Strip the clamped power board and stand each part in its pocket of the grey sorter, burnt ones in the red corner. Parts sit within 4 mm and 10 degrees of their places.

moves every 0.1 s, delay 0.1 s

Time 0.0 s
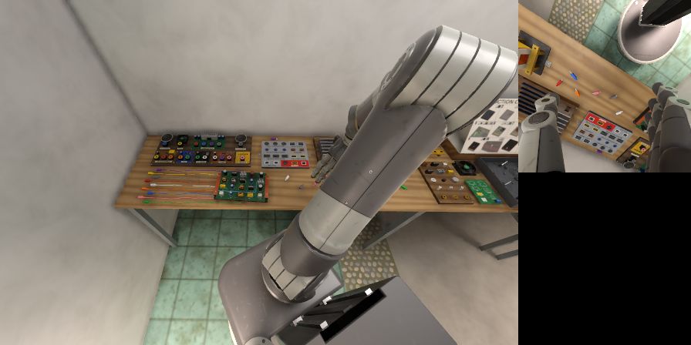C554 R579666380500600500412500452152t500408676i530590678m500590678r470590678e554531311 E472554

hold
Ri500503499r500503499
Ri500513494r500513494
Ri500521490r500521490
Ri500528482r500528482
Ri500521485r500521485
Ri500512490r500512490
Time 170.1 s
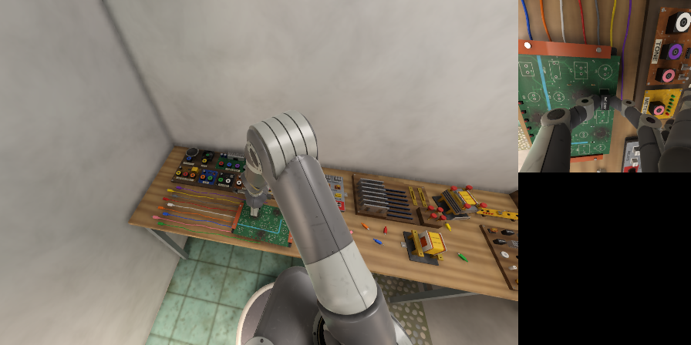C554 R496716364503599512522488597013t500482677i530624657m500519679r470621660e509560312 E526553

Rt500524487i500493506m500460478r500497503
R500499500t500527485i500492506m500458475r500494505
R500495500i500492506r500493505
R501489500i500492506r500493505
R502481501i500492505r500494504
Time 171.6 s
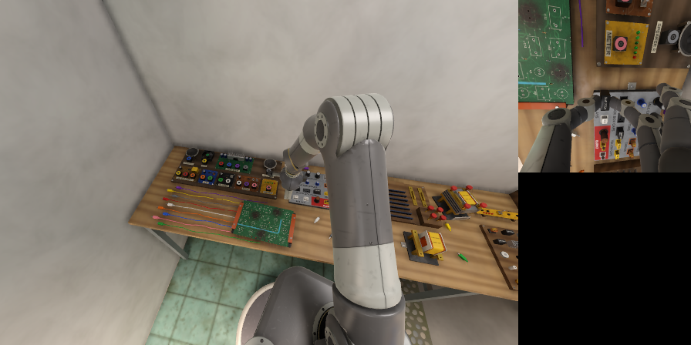C554 R537705380503599512519488597009t500484675i530595676m500516678r470598675e537553317 E526553

R553503521
R545509517501499500500
R534514513501499500500
R518519507
R506520503
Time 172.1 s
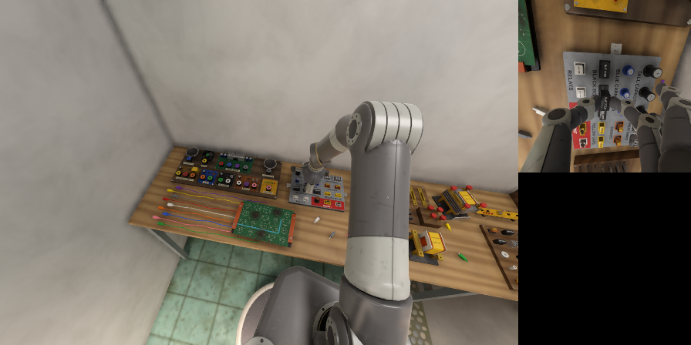C554 R561710390502599512517488598009t500484675i530594676m500516678r470595676e556560323 E526553

R499516500
R499510499
R500505499
hold
hold
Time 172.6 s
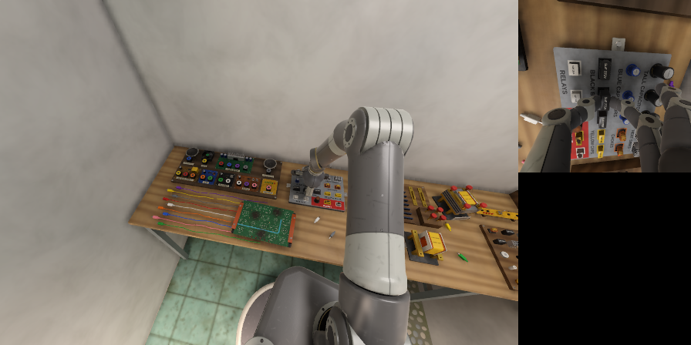C554 R561716390502599512517488598009t500484675i530594676m500516678r470595676e557566326 E526553

hold
R500501500
R500503500500499500500
R500505499
R500505499
hold
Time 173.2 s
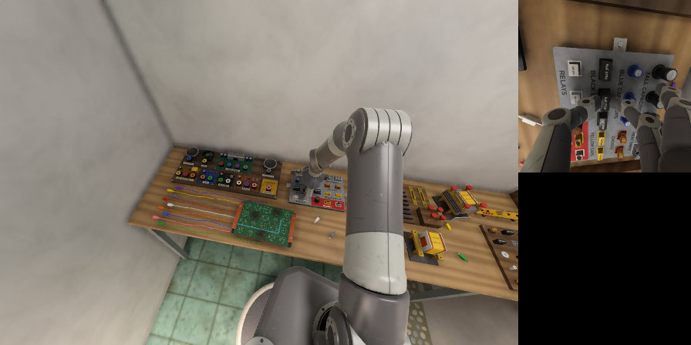C554 R561718390502599512516488598009t500484675i530594676m500516678r470595676e557567327 E526553

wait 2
R500500500t500514494m500477490
R500501500t500501500m500499500
Rt500498500m500501500
Rt500497500m500502500
Rt500496499m500502499
Rt500496500m500503500
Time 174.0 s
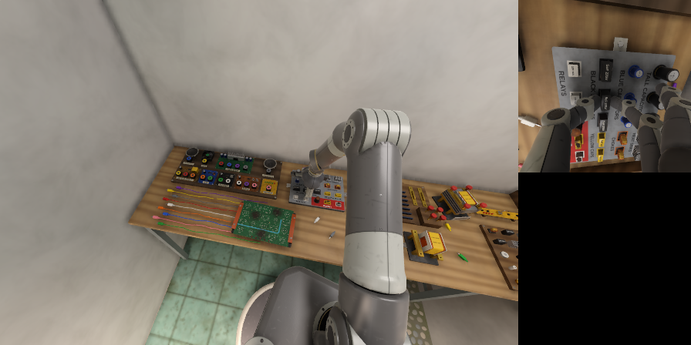C554 R561718390502599512516487598013t500482676i530594676m500519679r470595676e557567327 E526553

Rt500496500m500503499
R500498500t500493501i500506497m500504500r500505497
R500492500t500483500i500516491m500512500r500516492
R500483500t500477500i500517491m500519500r500517491
R500472500t500481500i500516490m500517500r500520487
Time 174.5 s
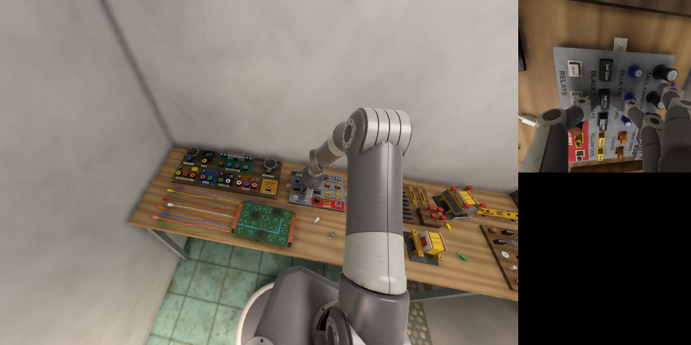C554 R561717390502599512516488598026t500475676i530599674m500524678r470600674e557566326 E526553

R500463498t500489500i500514491r500515489
R499459493498500501500i500513490r500512491
R498459486496500501500r500507494
R497463476494500501500i500504496r500503497
R496468469493500501500i500505496
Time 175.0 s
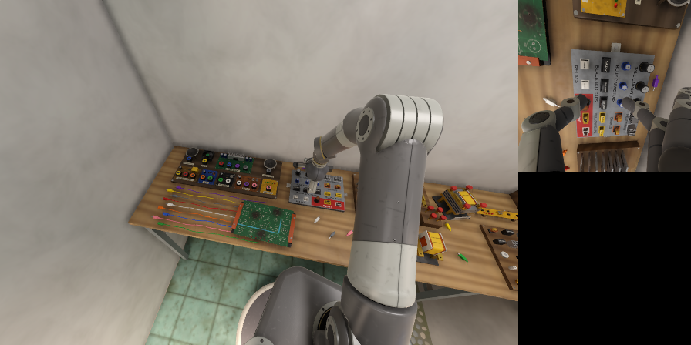C554 R560698387502599510516490598060t500457676i530621660m500541678r470624658e557553317 E526553

R497475469493500501500i500505496r500503497
R498483474494500501500r500503497
R498493485r500503497
hold
R500500500r500503497
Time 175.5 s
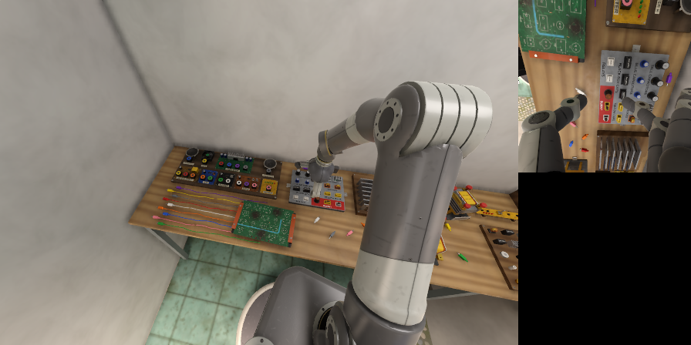C554 R559686373500600501516499599061t500457676i530624658m500541678r470619662e556542307 E526553

R500500501499500500500r500506494
hold
R500500500
hold
hold
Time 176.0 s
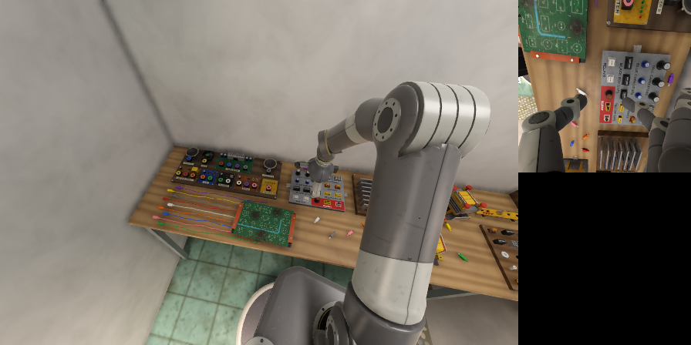C554 R559686373500600500516500599061t500457676i530623658m500541678r470619662e556543307 E526553

hold
hold
hold
hold
hold
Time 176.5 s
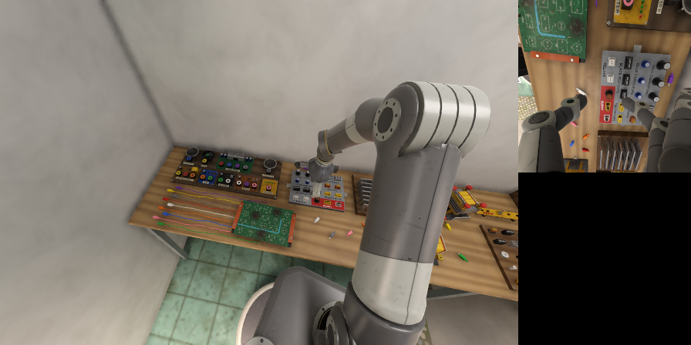C554 R559686373500600500516500599061t500457676i530623658m500541678r470619662e556543307 E526553

hold
hold
hold
hold
hold
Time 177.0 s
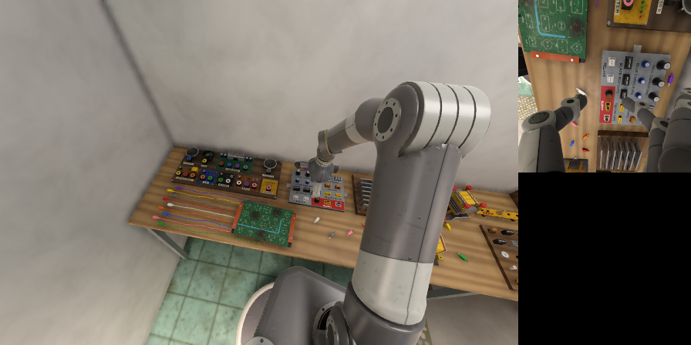C554 R559686373500600500516500599061t500457676i530623658m500541678r470619662e556543307 E526553

done
